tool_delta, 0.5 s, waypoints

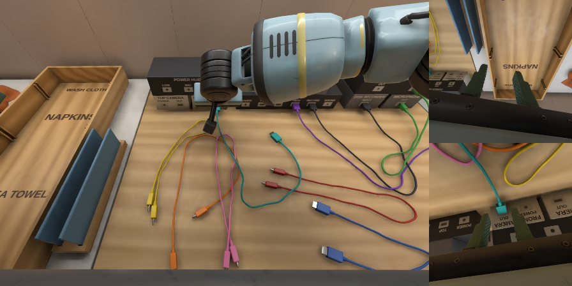R 9 366 415, 0 83 56, -100 0 0, 37. L -389 192 250, 7 96 26, -96 0 26, 45. Base. Head 0 53. Camera 427, 0 80 60, 100 0 0

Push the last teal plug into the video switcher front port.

R523410429483505472500 L500500499 B500500500 E500499
